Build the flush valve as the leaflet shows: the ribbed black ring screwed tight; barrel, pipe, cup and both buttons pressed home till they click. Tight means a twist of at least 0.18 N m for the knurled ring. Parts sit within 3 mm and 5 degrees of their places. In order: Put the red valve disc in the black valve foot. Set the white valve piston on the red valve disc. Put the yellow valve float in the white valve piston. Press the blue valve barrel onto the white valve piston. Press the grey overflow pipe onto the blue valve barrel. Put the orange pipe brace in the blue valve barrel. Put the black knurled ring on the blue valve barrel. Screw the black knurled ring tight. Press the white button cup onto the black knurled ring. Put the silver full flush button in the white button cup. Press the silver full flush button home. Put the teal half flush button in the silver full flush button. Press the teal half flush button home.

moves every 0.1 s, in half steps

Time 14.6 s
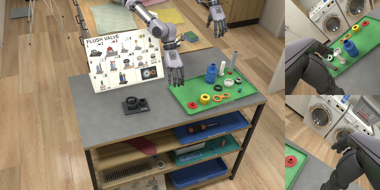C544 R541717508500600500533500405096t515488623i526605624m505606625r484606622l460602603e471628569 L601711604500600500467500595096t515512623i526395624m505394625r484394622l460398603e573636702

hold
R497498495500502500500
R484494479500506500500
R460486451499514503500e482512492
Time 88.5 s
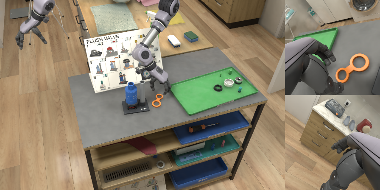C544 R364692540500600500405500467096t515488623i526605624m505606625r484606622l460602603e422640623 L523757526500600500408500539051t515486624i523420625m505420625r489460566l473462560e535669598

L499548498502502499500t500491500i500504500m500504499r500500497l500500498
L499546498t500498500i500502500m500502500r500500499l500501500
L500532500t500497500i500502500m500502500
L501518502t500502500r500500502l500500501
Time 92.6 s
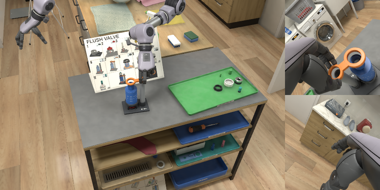C544 R364692540500600500405500467096t515488623i526605624m505606625r484606622l460602603e422640623 L500722509498600503495497600032t514479624i522431625m505431625r488457556l472460551e543670601

L503518501
L500518500
L500516500501500502500
L500516500
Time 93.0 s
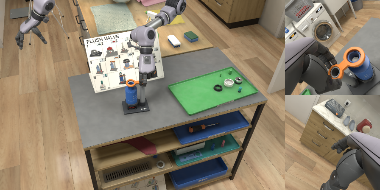C544 R364692540500600500405500467096t515488623i526605624m505606625r484606622l460602603e422640623 L500725509496600504496496600033t514479624i522431625m505431625r488457556l472460551e544670601

L500522500
L500530500t501492499i500503500m500504499
L500528500t500497500i500501500m500501500
L500524500t500499500i500501500
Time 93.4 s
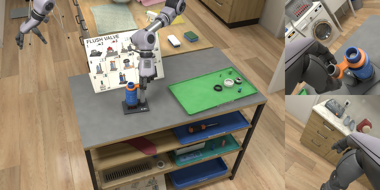C544 R364692540500600500405500467096t515488623i526605624m505606625r484606622l460602603e422640623 L500731509496600504496496600034t514479624i523430625m505430626r488457556l472460551e544670601

Lt500499500m500501500
hold
hold
L501502502
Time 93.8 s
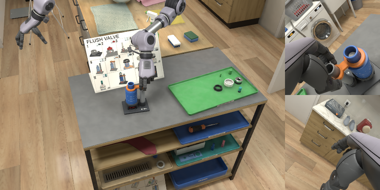C544 R364692540500600500405500467096t515488623i526605624m505606625r484606622l460602603e422640623 L500732509496600504496496600034t514480624i523430625m505430626r488457556l472460551e543670601

hold
Lt500497499
L500500500t500499499i500499499m500500499
Lt500503499i500495499m500496499
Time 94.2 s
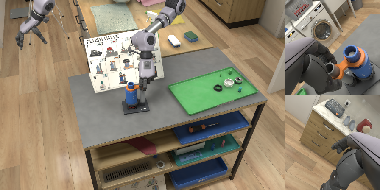C544 R364692540500600500405500467096t515488623i526605624m505606625r484606622l460602603e422640623 L500732509496600504496496600035t514480624i523429625m505430625r488457556l472460551e543670601

Lt500504499m500495499
Lt500504500m500495500
L500496500t500502501i500498501m500496501r500502504l500502504
L500476500t501502501i500496501m500496501r500503506l501502505
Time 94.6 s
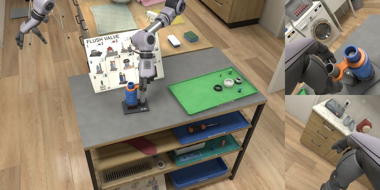C544 R364692540500600500405500467096t515488623i526605624m505606625r484606622l460602603e422640623 L500731509496600504496496600045t514484624i523425625m505424625r488458558l473461553e543670601

L500456500r500502507l501502506
L502454499t501504500i501495500m500495500r500501506l500501505
L504460500499498498500t500505500i501495500m500495500r500500504
L523476505499490498500t500504500r500500503
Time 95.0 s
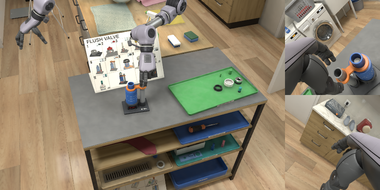C544 R364692540500600500405500467096t515488623i526605624m505606625r484606622l460602603e422640623 L501722509496600503494497600054t515488624i524419625m505418626r489460565l473463559e545670601

L548488513500482500500
L584502520500476500500i500499500
L613510528499470498500
L625520532501470497500
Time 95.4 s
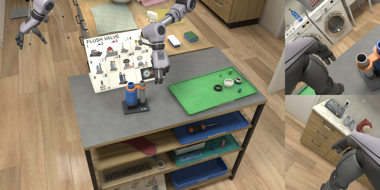C544 R364692540500600500405500467096t515488623i526605624m505606625r484606622l460602603e422640623 L521723514496600502475497597057t515489624i524417625m505417626r489460566l473463559e558668605

L626524534501472497500
L621526534499476498500
L622530536499478498500
L626532539499480498500
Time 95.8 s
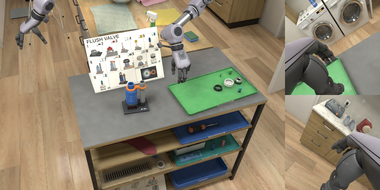C544 R364692540500600500405500467096t515488623i526605624m505606625r484606622l460602603e422640623 L548729522497600501458498591057t515489624i524417625m505417626r489460566l473463559e581661609

L621534539499482498500
L619538540501484497500
L618540541501486497500
L616542542499490498500
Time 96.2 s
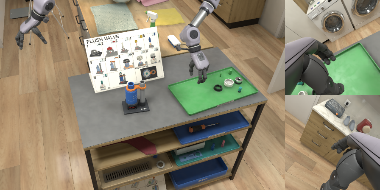C544 R364692540500600500405500467096t515488623i526605624m505606625r484606622l460602603e422640623 L574737530498600501448499586057t515489624i524417625m505417626r489460566l473463559e598649612

L615546544499490498500
L611550545
L608552544499494498500
L598556542501494497500
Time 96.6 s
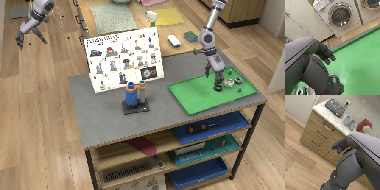C544 R364692540500600500405500467096t515488623i526605624m505606625r484606622l460602603e422640623 L598749540499600500444500583057t515489624i524417625m505417626r489460566l473463559e604642614

L583556539501494497500
L545536524
L515512510
hold
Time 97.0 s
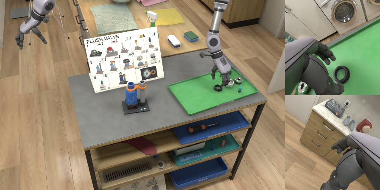C544 R364692540500600500405500467096t515488623i526605624m505606625r484606622l460602603e422640623 L606755544500600500442500582057t515489624i524417625m505417626r489460566l473463559e603644614

hold
L505510497t500499500i500501500m500501500
L511520494500502500500t500498500i500502500m500502500
L507530496t500496500m500502499
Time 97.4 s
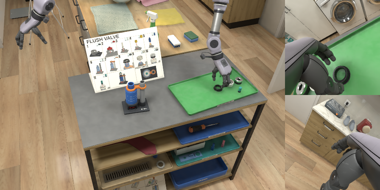C544 R364692540500600500405500467096t515488623i526605624m505606625r484606622l460602603e422640623 L608758544500600500443500582055t515488624i524419625m505419626r489460566l473463559e602645613

L504534500t500491500i500504500m500504499r500500498l500500499
L500532500t500499500i500501500m500501500r500501500l500500501
L500526500t500495500i500503500m500503500r500500499l500500499
L500516500t500501500m500501500r500500501l500500501
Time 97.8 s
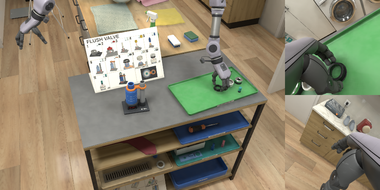C544 R364692540500600500405500467096t515488623i526605624m505606625r484606622l460602603e423640623 L608764544500600500443500582047t515483624i523421625m505421625r489460565l473463559e596650611

Lt500496500i500505500m500504500
Lt500496500i500505500m500505500
L500500500i500505500
Lt500496500m500502500
Lt501488498i500506499m500504499r500500498l500500498
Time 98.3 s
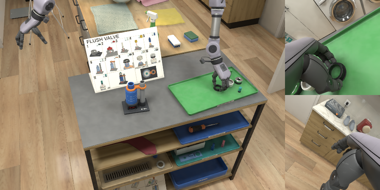C544 R364692540500600500405500467096t515488623i526605624m505606625r484606622l460602603e422640623 L608764544500600500443500582039t515481624i523426626m505426625r489460566l473463560e596651610

L500498500t502480496i499509498m500508498r500500497
L500484500t502480495i499510498m500508497l500500497
L496470497t502479495i499513498m500511497r500500497
L479458491500502500500i499513497r500500497l500500498
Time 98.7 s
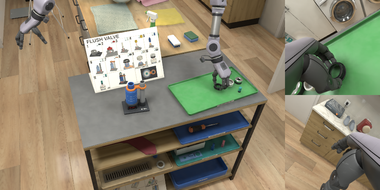C544 R364692540500600500405500467096t515488623i526605624m505606625r484606622l460602603e422640623 L607761544500600500443500582036t515478624i523426625m505427625r489460563l473462557e598648612

L454450482498504501500l500500498
L428444473500506500500r500500497l500500498
L411438466500508500500
L398436462500510500500r500499497l500499498
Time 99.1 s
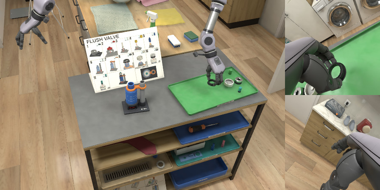C544 R364692540500600500405500467096t515488623i526605624m505606625r484606622l460602603e422640623 L593749538500600500446500584036t515478624i523427625m505428625r489460559l473462555e602644614

L395440461500512500500
L393444462500514500500
L393446462500516500500i499512498r500499499l500499498
L391450463500518500500
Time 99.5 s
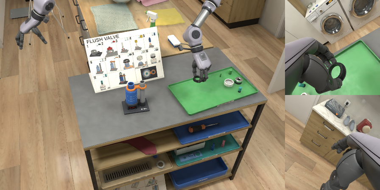C544 R364692540500600500405500467096t515488623i526605624m505606625r484606622l460602603e422640623 L571736530500600500455500589036t515478624i523427625m505428625r488459557l473461553e598648613

L389452463500518500500
L387456464499518503500r500499499l500499499
L387458464499518503500
L384462463500520500500
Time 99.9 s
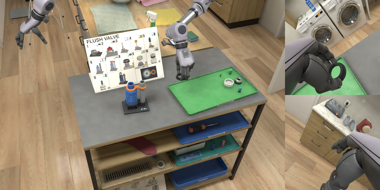C544 R364693540500600500405500467096t515488623i526605624m505606625r484606622l460602603e423640623 L546726522499600500468500595036t515478624i523427626m505428625r488457556l472460551e585658611

L383466465500518500500
L384470467499518503500
L383474468499518503500
L383480468500516500500
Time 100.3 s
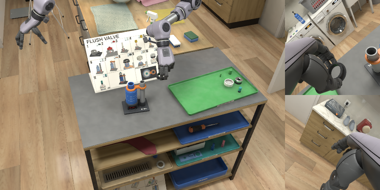C544 R364692540500600500405500467096t515488623i526605624m505606625r484606622l460602603e423640623 L521720515499600499481500598036t515478624i523427626m505428625r488457556l472460551e562667608

L381486469500516500500
L382494471499516503500
L388502474499514503500
L407510480498510501500
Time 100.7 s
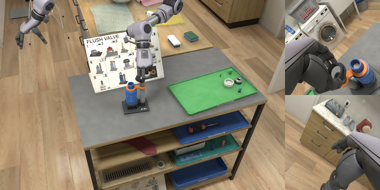C544 R364693540500600500405500467096t515488623i526605624m505606625r484606622l460602603e423640623 L495718508498600500493500600036t515478624i523427626m505428625r488457556l472460551e538670602

L436516487
L469512494
L492504498501500502500
hold
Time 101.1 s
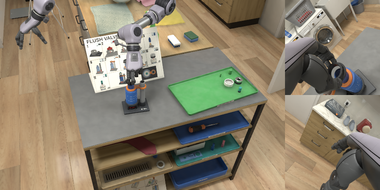C544 R364692540500600500405500467096t515488623i526605624m505606625r484606622l460602603e423640623 L486720507498600500495500600036t515478624i523427626m505428625r488457556l472460551e530669600

hold
L499516503497500499500
L499532503t501481495i499511498m500508498
L499532503499500498500t501484496i499509498m500507498
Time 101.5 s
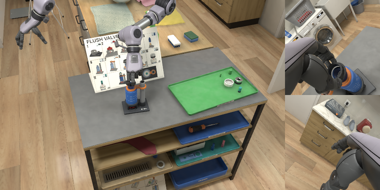C544 R364692540500600500405500467096t515488623i526605624m505606625r484606622l460602603e422640623 L486724507499600499495501600036t515478624i523427626m505427625r488457556l472460551e530669600

L500522500t501486497i499508498m500506499
L501514502t501487498m500505499
Lt501488498
L500500500
